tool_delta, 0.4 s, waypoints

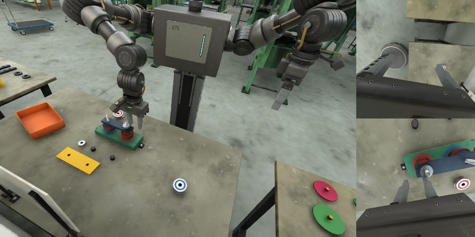R -134 511 538, 0 100 0, -92 0 39, 36. L 355 275 463, 0 100 0, -54 0 -84, 110. Base. Camera 612, 6 65 76, 100 -10 0

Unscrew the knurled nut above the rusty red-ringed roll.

R515523500500500500501 L499501500500500500500 B500500500
